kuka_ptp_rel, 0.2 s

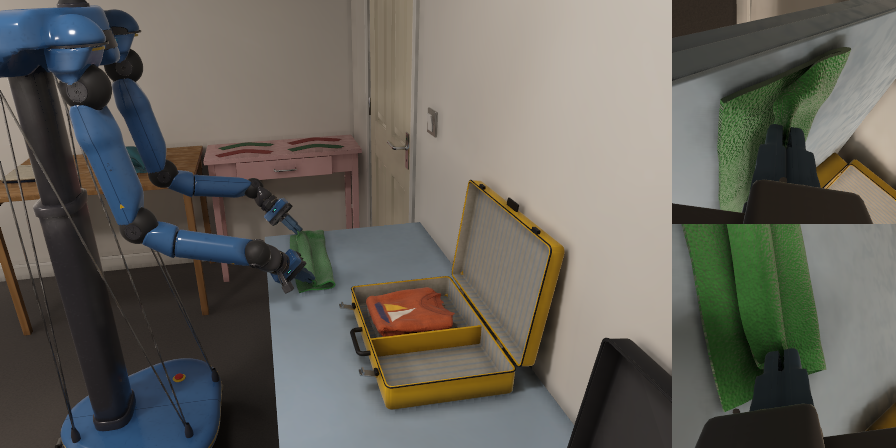R joints 7 3 75 45 -45 -131, 584 -164 41, 65 42 -63, 70 1 72, 3. L joints 12 4 74 47 -48 45, 581 197 40, 65 -42 -63, 70 0 71, 5. Torso joints 759. Base. Camera 476 -1586 831, 13 91 -40, 99 -15 -4

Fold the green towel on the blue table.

R: PTP_REL {A1 -0.09, A2 0.50, A3 -0.62, A4 0.05, A5 0.15, A6 -0.04}
R: GRIP(1.0)
L: PTP_REL {A1 -0.01, A2 0.46, A3 -0.46, A4 0.01, A5 0.02, A6 -0.01}
L: GRIP(1.6)
